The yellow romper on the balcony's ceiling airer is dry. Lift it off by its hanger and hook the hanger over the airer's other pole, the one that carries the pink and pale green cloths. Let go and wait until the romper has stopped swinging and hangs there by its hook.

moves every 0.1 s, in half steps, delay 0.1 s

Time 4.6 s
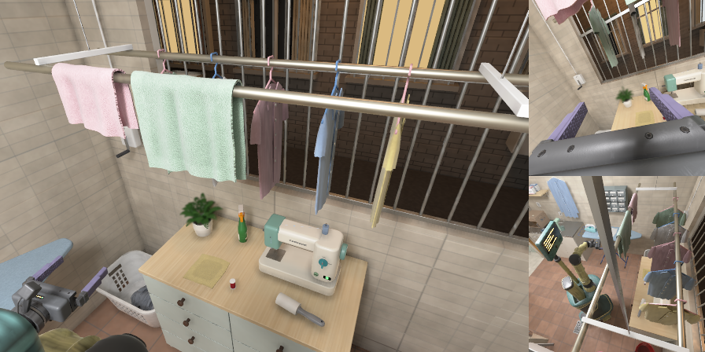C531 R388639372517507598597514482110e450608296

hold
R511508507494502502500
R530520519484504508500
R554528532476506510500
R575534539470506512500
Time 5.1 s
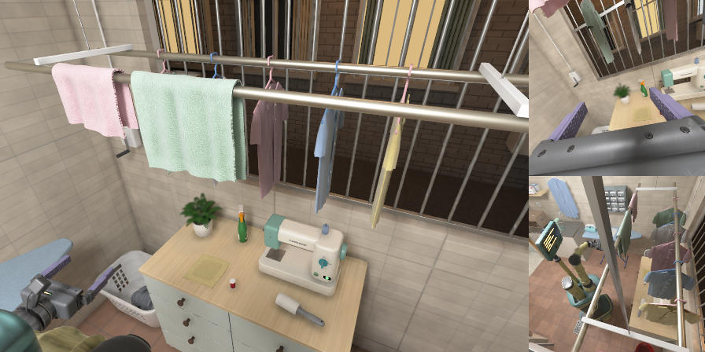C531 R392642375519515597596515479110e451608296

R589534543470506512500
R595528543472506512500
R599520542475506509500
R600514539481506507500
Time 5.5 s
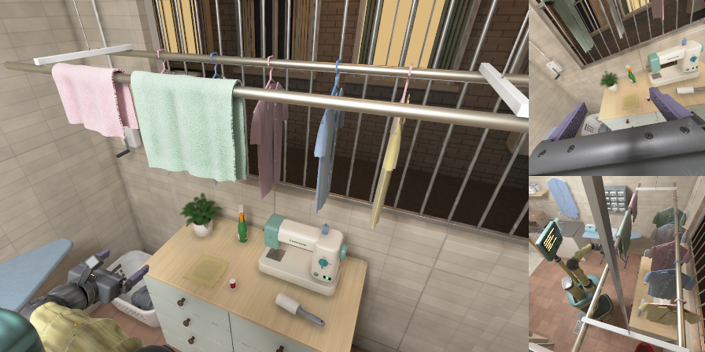C531 R411648384521536591594518471110e463608292

R604510538484506503500
R604506536488504502500
R602502532492504501500
R606498531496504499500e540508482
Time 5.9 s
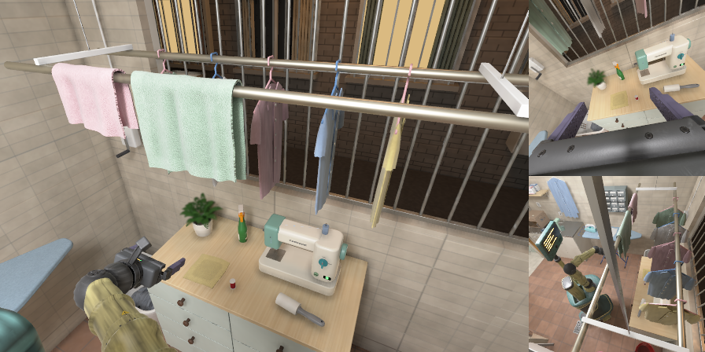C531 R433650392523547585592517465110e472609287

R600496526497504497500e535508484
R593494523e510504475
R588492520499504496500e484500465
R589488520501504496500e471500466
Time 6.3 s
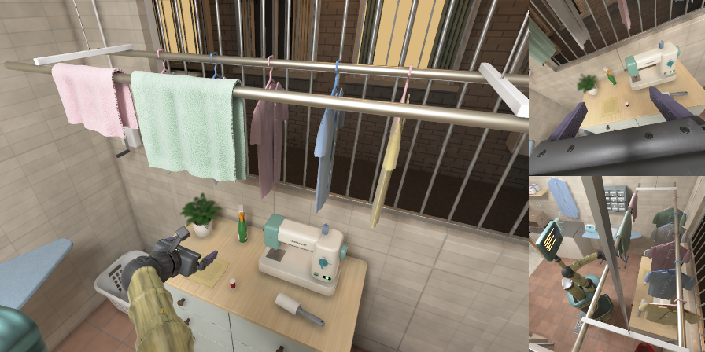C531 R454649398526548584592515463110e478610282

R595488522502502495500e474500475
R603486521505502496500e486500484
R607482520504502494500e495500493
R608480518506502494500
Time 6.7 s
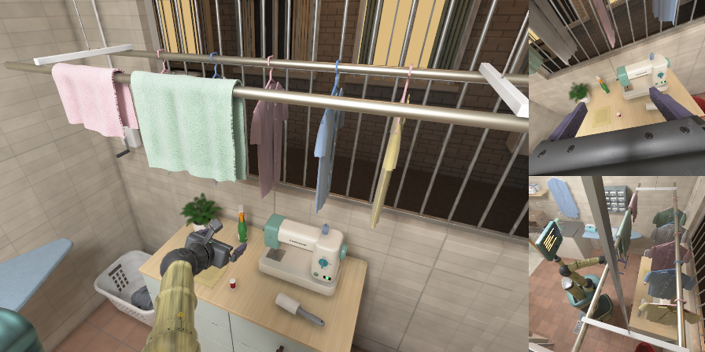C531 R475647403529546584591513461110e474610277

R607480516508504493500
R610476512509504490500
R610474511511502490500
R607472509514502491500
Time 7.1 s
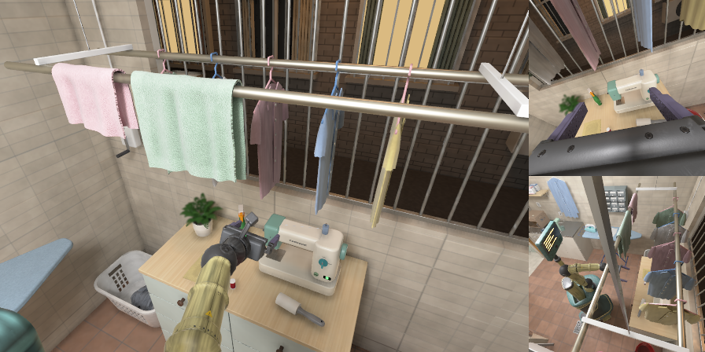C531 R498642406533539586591510460110e474610277

R606470507513502489500
R591470504513502489500
R573474502512502492500
R564476501511502494500
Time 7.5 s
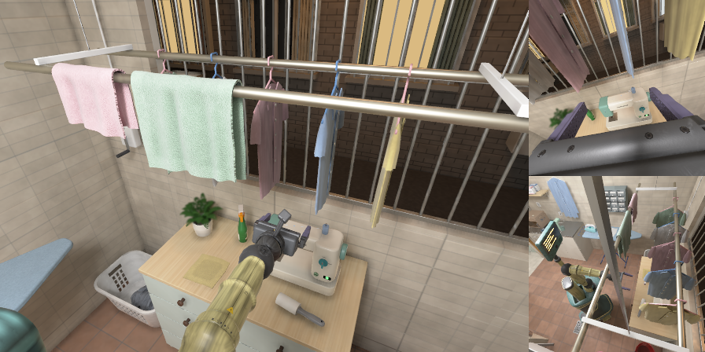C531 R519637408536528589592507460110e472609281

R572472500512502492500
R590464498517502488500
R602456496521502486500
R605452491523502486500
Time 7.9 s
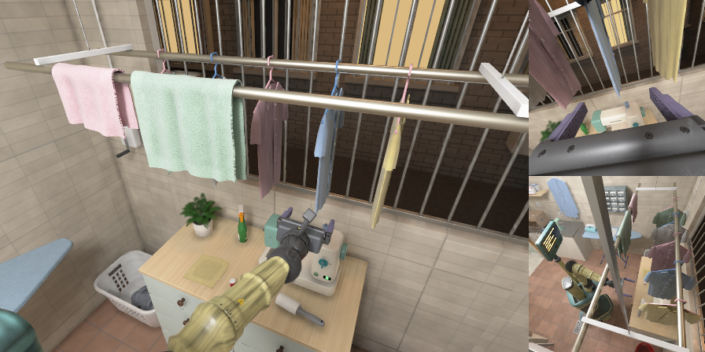C531 R536630408539516591592505460110e467608291

R602450488524502485500
R598446485526502484500
R597442481529504481500
R595440475531504481500
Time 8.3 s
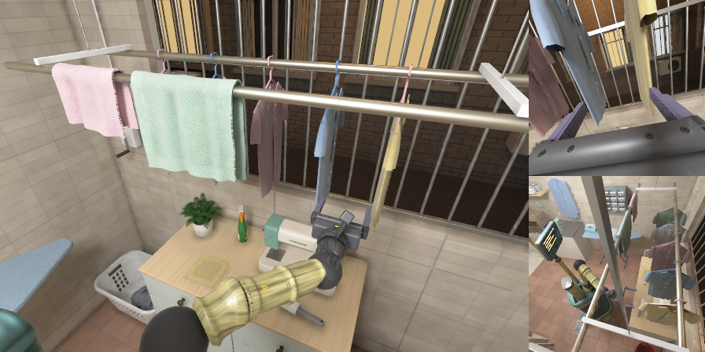C531 R558619405541496591591502459110e468609308

R584444473530502483500
R565454475525500487500
R540470482518500492500
R516486490
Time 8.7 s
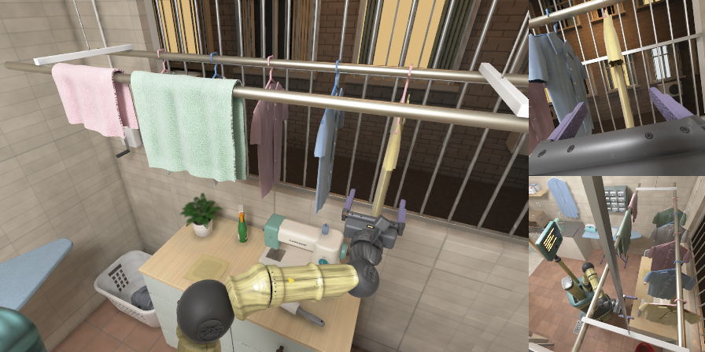C531 R575609400540474588591500459110e476614324

R501496497504502499500
hold
R499500503
R501496502
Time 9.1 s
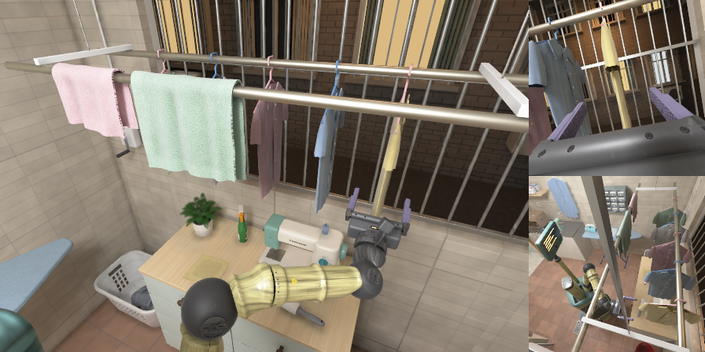C531 R575608399540471587591500458110e477615326

R500488500e502488499
R500476500e501474497
R499462498e500462500
R499454498e500458500
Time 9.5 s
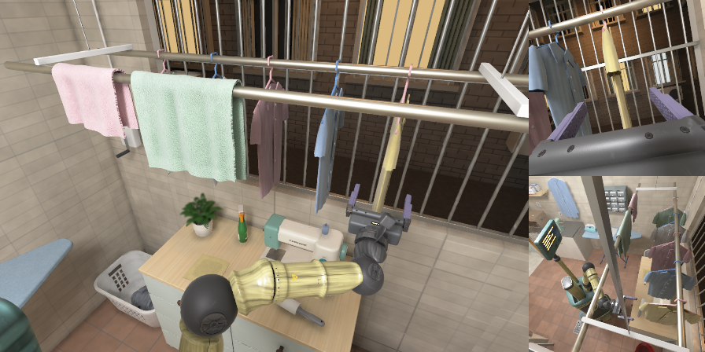C531 R576604399540471587591500458110e477612326

R500448500e499456498
R500450500e501458497
R500456500e500460500
R500460500e500460500
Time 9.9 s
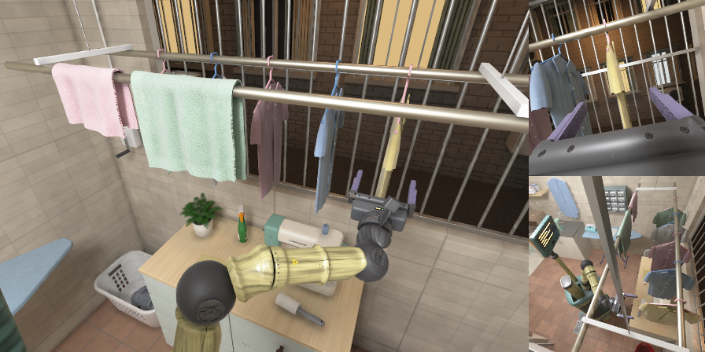C531 R576593399540471587591500458110e477603325

R500460500e500460500
R500460500e500460500
R499460498e500460500
R500460500e500460500
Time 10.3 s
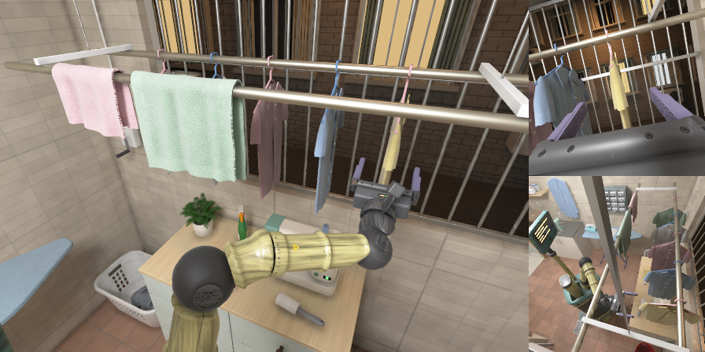C531 R575585399540471587591500458110e477594325

R500460500e500460500
R500458500e500460500
R500460500e500460500
R499462498e501460502
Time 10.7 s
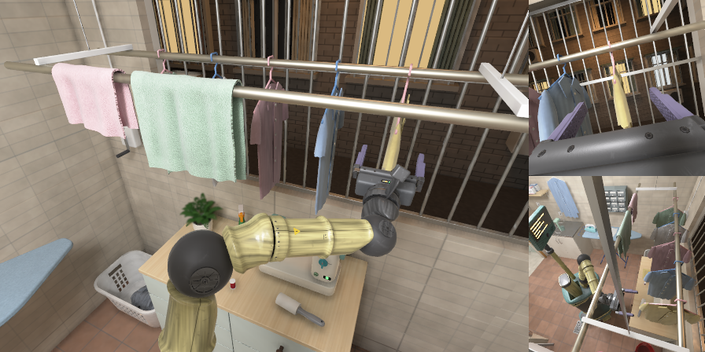C531 R575576399540471587591500458110e477586325

R500462500e501458502
R500466500e501458502
R500476500e501466502
Re501482502
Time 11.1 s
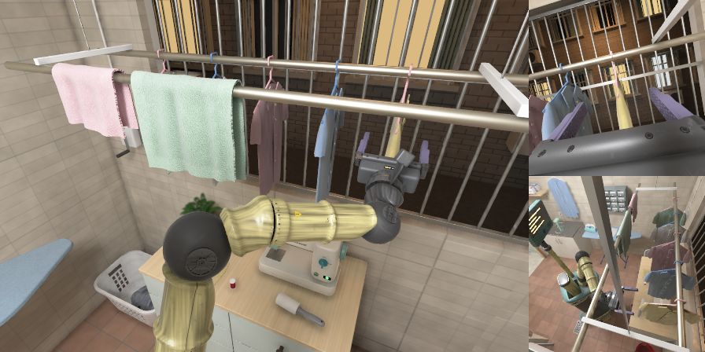C531 R575569399540471587591500458110e477577325

hold
hold
hold
hold
hold
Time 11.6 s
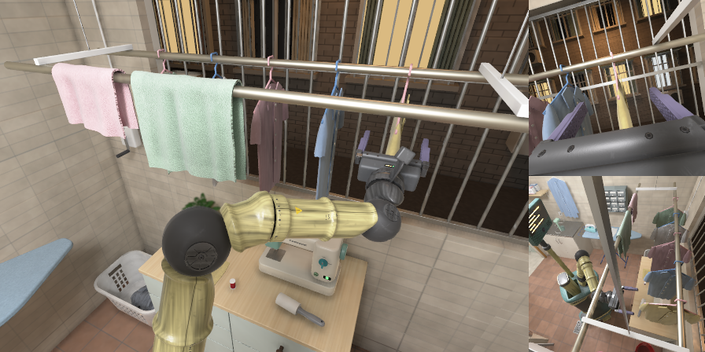C531 R575568399540471587591500458110e477575326

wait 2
R514488529500500500478
R527478560500500500460
R535476577500500500462
R533476571500500500462
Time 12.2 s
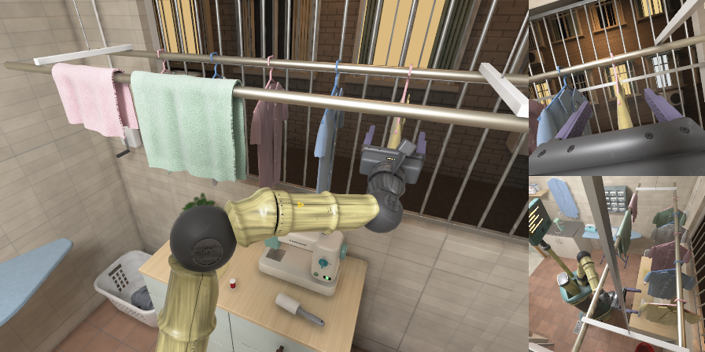C531 R578566405540471587591500458082e480577331

R525478553
R518484538500500500493
R514490527
R508494516
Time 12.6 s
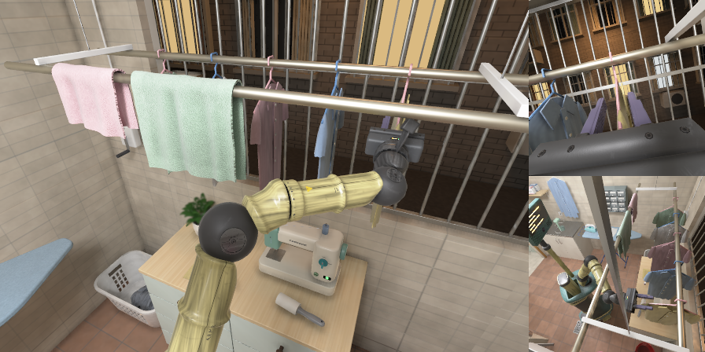C531 R584562418540471587591500458038e487584340

R504496505
hold
hold
R500500500500500500462
